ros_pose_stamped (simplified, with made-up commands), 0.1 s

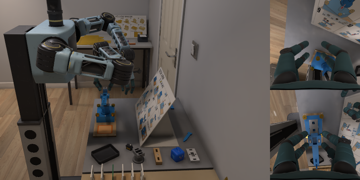R 254 95 1003, 4 6 -100, 100 -4 4, 35, tips 18 -26 131, 19 26 131, -19 26 131, -19 -25 131. L 382 199 930, 0 0 -100, 35 -94 0, 31, tips 18 24 131, 19 -24 131, -19 -24 131, -19 24 131. Base. Camera 325 -1142 1572, 7 90 -43, 100 -7 2
right_pose: {position: {x: 0.2539, y: 0.0949, z: 1.0028}, orientation: {x: -0.722, y: -0.691, z: -0.036, w: 0.007}}
right_gripper: {position: 0.0351}
right_thumb: {thumb_x: 0.0183, thumb_y: -0.0258, thumb_z: 0.1314}
right_index: {index_x: 0.0186, index_y: 0.0255, index_z: 0.1309}
right_middle: {middle_x: -0.0186, middle_y: 0.0255, middle_z: 0.1312}
right_ring: {ring_x: -0.0186, ring_y: -0.0251, ring_z: 0.1312}
left_pose: {position: {x: 0.3818, y: 0.1994, z: 0.9301}, orientation: {x: 0.984, y: 0.179, z: -0.002, w: 0.000}}
left_gripper: {position: 0.0310}
left_thumb: {thumb_x: 0.0182, thumb_y: 0.0235, thumb_z: 0.1310}
left_index: {index_x: 0.0186, index_y: -0.0237, index_z: 0.1308}
left_middle: {middle_x: -0.0186, middle_y: -0.0237, middle_z: 0.1308}
left_ring: {ring_x: -0.0186, ring_y: 0.0239, ring_z: 0.1310}
base: {forward: 0.0000, left: 0.0000, turn_left: 0.000}

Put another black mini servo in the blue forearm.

right_pose: {position: {x: 0.2735, y: 0.0462, z: 1.0294}, orientation: {x: -0.828, y: -0.560, z: 0.006, w: -0.024}}
right_gripper: {position: 0.0352}
right_thumb: {thumb_x: 0.0183, thumb_y: -0.0257, thumb_z: 0.1315}
right_index: {index_x: 0.0186, index_y: 0.0256, index_z: 0.1317}
right_middle: {middle_x: -0.0186, middle_y: 0.0252, middle_z: 0.1311}
right_ring: {ring_x: -0.0186, ring_y: -0.0252, ring_z: 0.1311}
left_pose: {position: {x: 0.3826, y: 0.2009, z: 0.9302}, orientation: {x: 0.984, y: 0.179, z: -0.002, w: 0.000}}
left_gripper: {position: 0.0309}
left_thumb: {thumb_x: 0.0182, thumb_y: 0.0230, thumb_z: 0.1306}
left_index: {index_x: 0.0186, index_y: -0.0233, index_z: 0.1308}
left_middle: {middle_x: -0.0186, middle_y: -0.0234, middle_z: 0.1307}
left_ring: {ring_x: -0.0186, ring_y: 0.0231, ring_z: 0.1309}
base: {forward: 0.0002, left: -0.0001, turn_left: 0.000}
